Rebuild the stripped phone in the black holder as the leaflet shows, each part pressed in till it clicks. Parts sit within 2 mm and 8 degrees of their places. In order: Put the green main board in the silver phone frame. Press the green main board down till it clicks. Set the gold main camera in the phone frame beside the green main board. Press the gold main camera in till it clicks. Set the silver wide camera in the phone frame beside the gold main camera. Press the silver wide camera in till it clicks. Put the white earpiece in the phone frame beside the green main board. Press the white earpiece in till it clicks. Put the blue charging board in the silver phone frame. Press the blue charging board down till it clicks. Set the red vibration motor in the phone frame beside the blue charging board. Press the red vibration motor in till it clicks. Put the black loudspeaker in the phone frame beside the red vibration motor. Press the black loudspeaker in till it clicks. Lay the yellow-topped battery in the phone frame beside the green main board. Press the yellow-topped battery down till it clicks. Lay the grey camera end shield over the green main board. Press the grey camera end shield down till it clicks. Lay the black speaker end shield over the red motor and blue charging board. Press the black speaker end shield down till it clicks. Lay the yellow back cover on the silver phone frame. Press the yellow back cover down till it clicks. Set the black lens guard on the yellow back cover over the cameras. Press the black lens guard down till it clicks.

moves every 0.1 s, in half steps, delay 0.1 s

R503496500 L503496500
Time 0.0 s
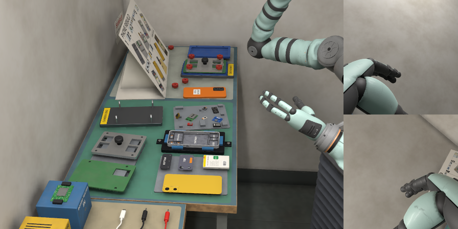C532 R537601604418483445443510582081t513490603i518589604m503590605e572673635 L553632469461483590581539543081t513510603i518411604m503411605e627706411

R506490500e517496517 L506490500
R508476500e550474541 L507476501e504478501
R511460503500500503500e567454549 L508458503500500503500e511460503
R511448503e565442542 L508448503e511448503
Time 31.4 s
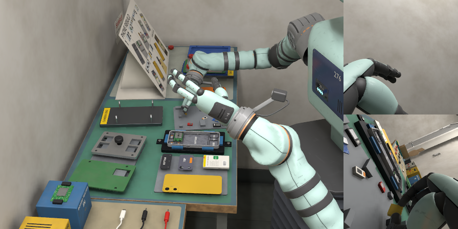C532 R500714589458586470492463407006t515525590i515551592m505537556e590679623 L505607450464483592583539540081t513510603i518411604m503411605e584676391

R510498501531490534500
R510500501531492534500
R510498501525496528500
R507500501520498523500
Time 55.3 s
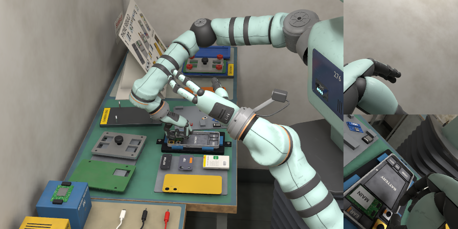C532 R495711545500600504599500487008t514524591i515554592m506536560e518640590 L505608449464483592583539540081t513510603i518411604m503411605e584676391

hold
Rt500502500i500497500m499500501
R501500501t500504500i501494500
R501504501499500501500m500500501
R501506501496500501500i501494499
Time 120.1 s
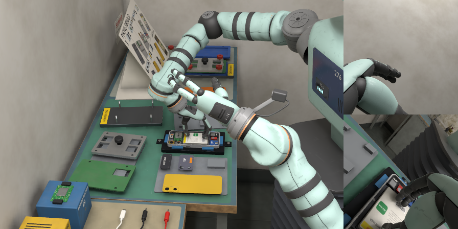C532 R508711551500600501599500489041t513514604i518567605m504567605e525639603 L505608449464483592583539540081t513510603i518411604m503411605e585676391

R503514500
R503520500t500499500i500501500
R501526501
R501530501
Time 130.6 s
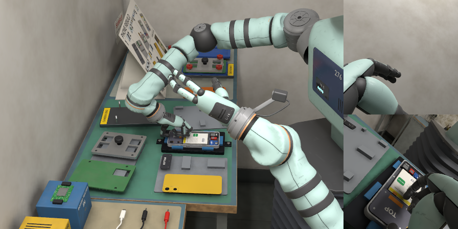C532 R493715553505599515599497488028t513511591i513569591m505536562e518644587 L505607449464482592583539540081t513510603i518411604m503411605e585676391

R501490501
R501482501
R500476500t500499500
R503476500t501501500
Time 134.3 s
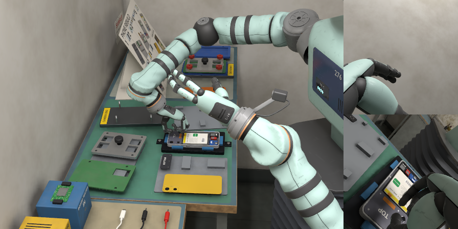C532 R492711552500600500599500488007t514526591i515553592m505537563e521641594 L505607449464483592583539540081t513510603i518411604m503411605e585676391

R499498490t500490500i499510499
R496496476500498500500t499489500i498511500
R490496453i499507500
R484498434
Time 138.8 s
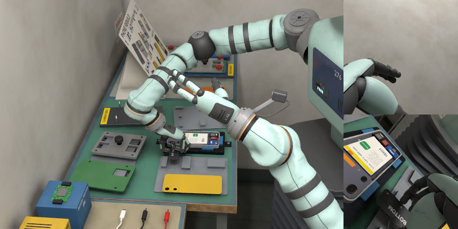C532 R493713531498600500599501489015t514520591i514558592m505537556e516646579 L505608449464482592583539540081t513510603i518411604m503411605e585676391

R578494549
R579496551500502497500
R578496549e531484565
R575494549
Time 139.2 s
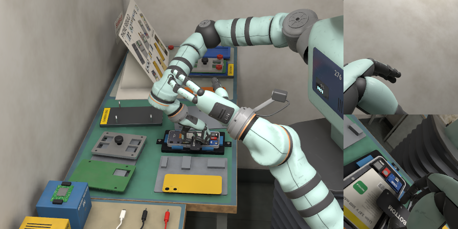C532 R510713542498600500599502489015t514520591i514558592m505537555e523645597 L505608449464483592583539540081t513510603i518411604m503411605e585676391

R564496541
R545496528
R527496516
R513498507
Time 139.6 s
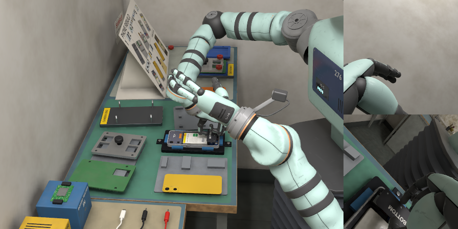C532 R522712549499600499599501489015t514520591i514558592m505537555e529641608 L505607450464483592583539540081t513510603i518411604m503411605e585676391

hold
hold
hold
R501504499500498500500
R503510497
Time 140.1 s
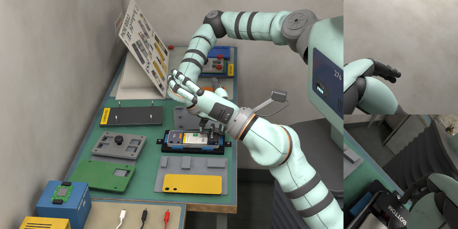C532 R523712550500600500599500489015t514520591i514558592m505537555e530641609 L505608449464483592583539540081t513510603i518411604m503411605e585676391

R503512500
R503510500
hold
hold
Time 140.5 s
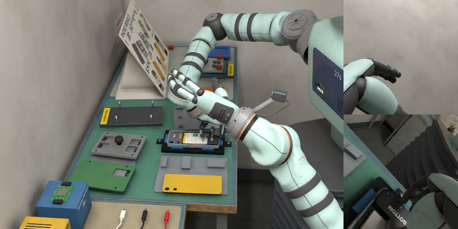C532 R523715549500600500599500490015t514520591i514557592m505537555e530643608 L505608449464483592583539540081t513510603i518411604m503411605e585676391

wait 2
Rt500502499i501496498m500501499
Rt500501500i500499500m500500499
Rt500499500i500501500m500499500
Rt500498500m500499501
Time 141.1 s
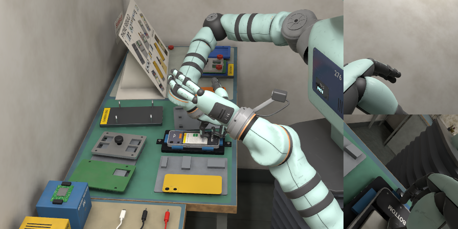C532 R523715549500600500599500489015t514520591i514558592m505537554e530643608 L505608449464483592583539540081t513510603i518411604m503411605e585676391

Rt500497500i500503500
Rt499497500i499503500
Ri499504500
Rt500499500
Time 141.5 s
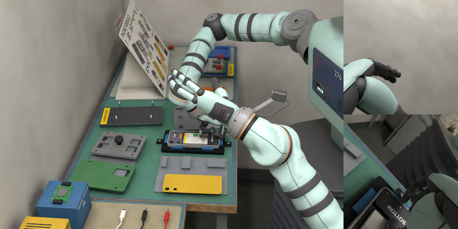C532 R523715549500600500599500489019t514516591i514560592m505536555e530643608 L505608449464483592583539540081t513510603i518411604m503411605e585676391

Ri500503500
R501490501i500501500m500500503
R501480501m500500505
R501476499t500501500m500500505
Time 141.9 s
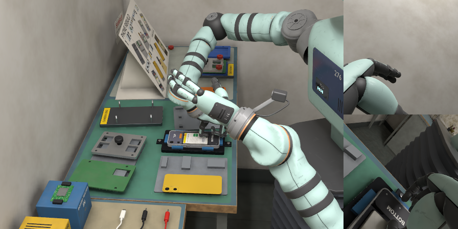C532 R523714550500600500599500489021t514516591i514563592m505536557e530643608 L505608449464483592583539540081t513510603i518411604m503411605e585676391

R501476499m500501504
hold
R503494500
Rm500500501
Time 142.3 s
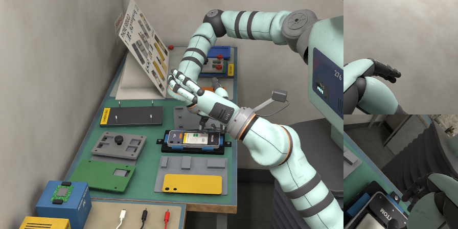C532 R523711549500600500599500490021t514517591i514563592m505537562e530640609 L505608449464483592583539540081t513510603i518411604m503411605e585676391

R501496501
Rt500502500i500497500
R503500500t500505500i500495500
R501502499i500495500
R501502499i501495500
R501502499i501495500
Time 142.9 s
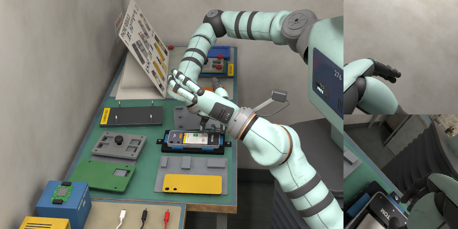C532 R523711549500600500599500489015t514520591i514559592m505537562e530640609 L505608449464483592583539540081t513510603i518411604m503411605e585676391

R504502499t500501499i500495500
R504502499t500502499i500495500
R501502499t501503500i501495500
R501502499t501504500i501495500
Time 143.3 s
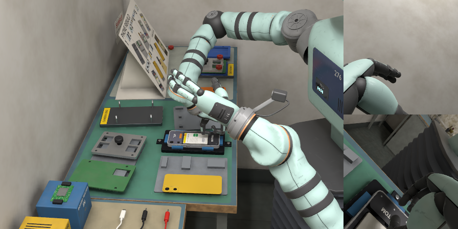C532 R523712549500600500599500489009t514523590i515552592m505537562e530641608 L505608449464483592583539540081t513510603i518411604m503411605e585676391

R501502499t500504500i500495500
R501504499i500495500
Rt500503500i501495500
R503502500t500503500i501495499
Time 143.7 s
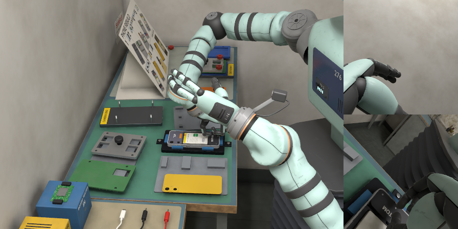C532 R523713549500600500599500489002t514527590i516546592m505537562e530642608 L505608449464483592583539540081t513510603i518411604m503411605e585676391

R503506500t500504500
R501512499t500504500
R503514500t500505500
R503516500t500504500
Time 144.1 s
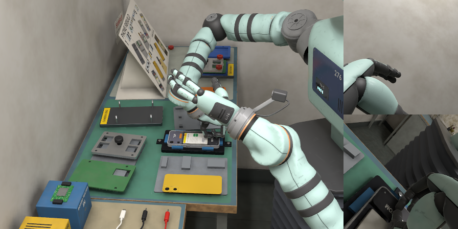C532 R523715548500600500599500489000t515531591i516542591m505537562e530643607 L505607449464483592583539540081t513510603i518411604m503411605e585676391

R503522500
R501526501t500503501
R501526501
R503522503t500502502
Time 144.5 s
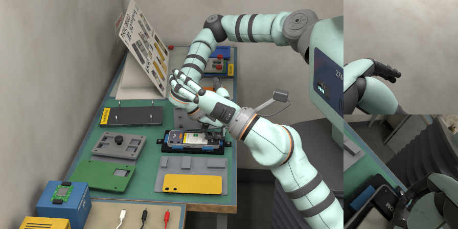C532 R523716548499600500599501489000t515533589i517542589m505537562e529644607 L505607449464482592583539540081t513510603i518411604m503411605e585676391

R503510503
R501496504t501502500i500499501
R503480503t502513493i502489493m500500498
R504466501t504522483i505480483m500500497
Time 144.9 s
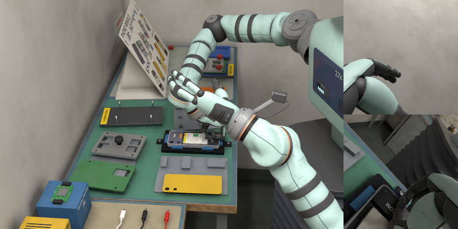C532 R523716548500600500599500489000t515533590i516542590m505537562e529644607 L504608449464482592583539540081t513510603i518411604m503411605e585676391

R504458501t505525479i506478479
R503462500t505525479m500500497
R501478499t505526478i506478477
Rm500500497
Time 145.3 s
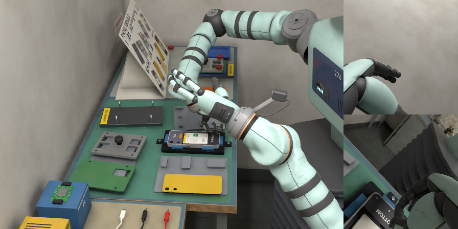C532 R523708549499600500599501489000t515535590i516541591m505537559e530639609 L505607449464483592583539540081t513510603i518411604m503411605e585676391

Rt504523481i505480481
Rt504521484i505482484m500500497
Rt503517487i504484487
Rt502513490i503488490m500500498
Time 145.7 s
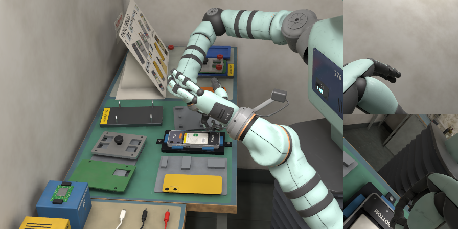C532 R523708548500600500599500489000t514535590i516542591m506537555e530639609 L505608449464483592583539540081t513510603i518411604m503411605e585676391

Rt502511494i502491497m500499502
Rt501497508i498510512m499497517
Rt499473515i498533516m498515541
Rt498457510i500542510m497545546
Rt497460504i501533501m499553531
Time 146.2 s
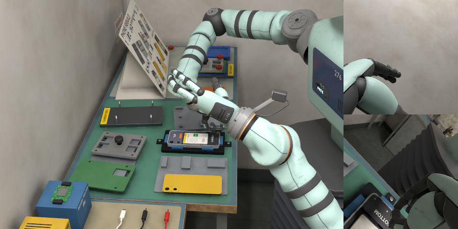C532 R523708548500600500599500489003t515529599i514554604m505534575e530639609 L505607449464483592583539540081t513510603i518411604m503411605e585676391

Rt500478499i504517497
Rt500491498i503509497m501517500
Rt500496499m500507499
Rt500498499i501503499
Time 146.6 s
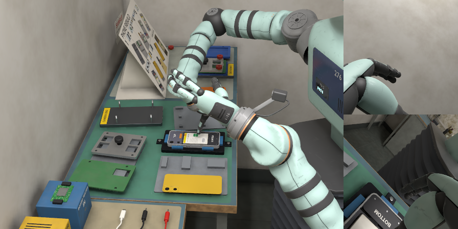C532 R523708548500600500599500489081t513491604i517587604m504586606e530639609 L505607449464483592583539540081t513510603i518411604m503411605e585676391

R501498496500504500500t500499500i500500501
R499498487500512500500
R491500472500526500500
R483500449499546499500t500501500
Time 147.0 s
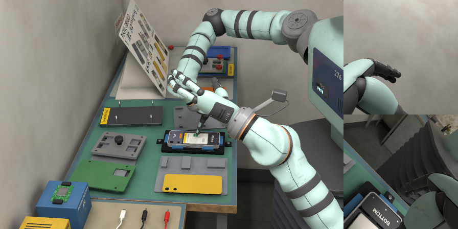C532 R523708547500600500599500485081t513488603i518590604m503590605e529639608 L505607449464483592583539540081t513510603i518411604m503411605e585676391

R477502429499562499500
R473502419500572500500
R473502414499576501500e489514480
R472504412499578501500e489510480
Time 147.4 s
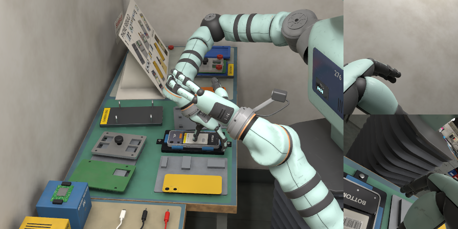C532 R517709533501600500584499445081t513490603i517587605m503590605e527643605 L505608449464483592583539540081t513510603i518411604m503411605e585676391

R472504412499578501500
R472502412499578501500
R473502414496578501500
R474502421496572501500
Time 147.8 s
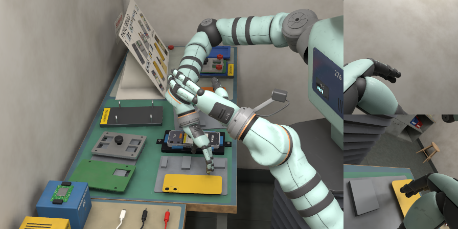C532 R511710514501600500539500408081t513489603i517587605m503590605e524645599 L505608449464483592583539540081t513510603i518411604m503411605e585676391

R479500434499560501500
R486498452499542501500
R494496472496526501500
R500498489499512501500
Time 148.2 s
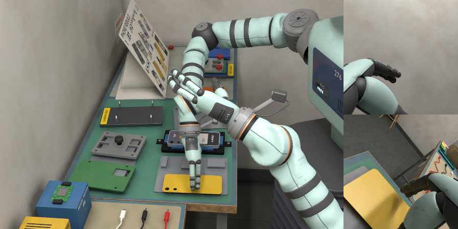C532 R505711499501600499493499400081t513489603i517588605m503590605e520645590 L505608449464482592583539540081t513510603i518411604m503411605e585676391

R501498499
hold
hold
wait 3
R499506501
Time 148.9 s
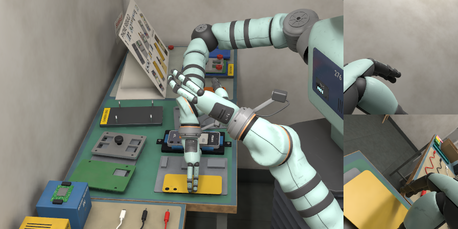C532 R505711498500600499490499401081t513489603i517588605m503590605e519645590 L505608449464482592583539540081t513510603i518411604m503411605e585676391

R496518501499502501500
R499520501
R501518501
hold
